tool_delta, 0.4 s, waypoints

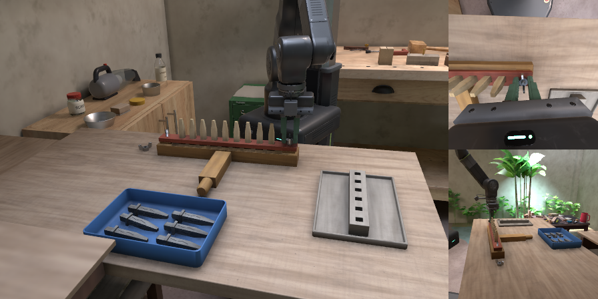R 156 399 932, 0 100 0, 99 0 -17, 18. Base. Camera 469, -2 41 91, 100 4 0

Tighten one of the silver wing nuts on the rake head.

R500500500500500609482 B500500500
